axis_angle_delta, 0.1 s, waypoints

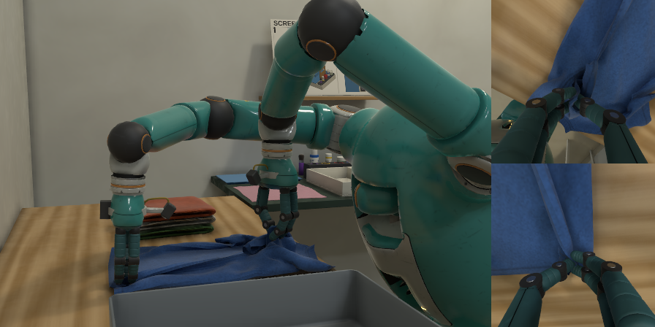R 633 -20 26, 6 0 -100, 6 100 1, 0, tips 0 -6 144, 12 4 147, -12 2 147. L 340 -49 73, 1 -1 -100, 49 -87 1, 0, tips 0 8 146, 12 -3 147, -12 -3 148. Base. Camera 712 921 357, -30 -94 -14, -95 30 0

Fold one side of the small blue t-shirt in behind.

right position: 0.0 0.0 0.0; rotation: -0.25 0.94 -0.23 0.2; gripper: 0.1; thumb: 0.0 3.0 -2.0; index: 0.0 -2.4 -1.5; middle: 0.0 -2.7 -1.7
left position: -0.4 1.7 2.1; rotation: 0.03 0.01 -1.00 14.3; thumb: 0.0 -1.9 -1.0; index: 0.0 1.4 -0.7; middle: 0.0 1.6 -0.8
base: 0.1 0.1 0.0
